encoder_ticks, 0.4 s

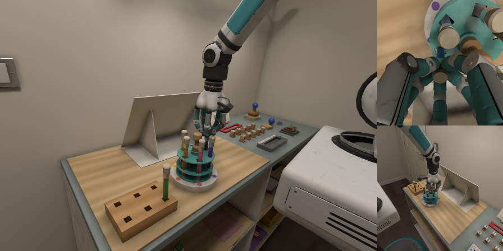R joints 0 13 128 -1 38 -12, 466 -5 177, 1 -1 -100, 98 22 0, 15, tips 0 -15 147, 15 -4 146, 9 12 147, -9 12 147, -14 -5 147. Torso joints 779. Base. Camera 111 480 420, 64 -69 -35, -71 -70 8
2052,2201,3504,2034,2481,1911,15,0,-15,147,15,-4,146,9,12,147,-9,12,147,-14,-5,147,779,0,0,2048

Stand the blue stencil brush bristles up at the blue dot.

2052,2202,3505,2034,2479,1912,17,0,-16,147,16,-4,146,9,13,147,-9,13,147,-15,-5,147,779,0,0,2048
